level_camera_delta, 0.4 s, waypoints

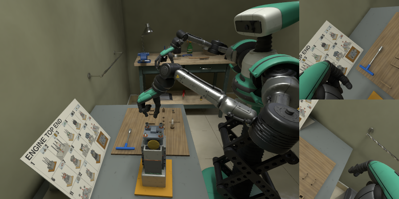R 93 325 1143, -1 100 -1, -100 -1 4, 96, tips 15 -13 123, 23 104 125, 6 106 125, -10 40 66, -22 39 59. L -11 375 617, 6 100 -3, 90 -7 -43, 13, tips 15 -27 124, 15 -66 126, 6 -43 74, -10 -40 66, -21 -39 59. Base. Camera 646, -2 44 90, 100 4 0

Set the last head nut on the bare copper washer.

R500500500t500500500i500501500r500500500l501500499 L546561628500502502501t500501500i500500500m499500499r500501499l500500499 B500500500
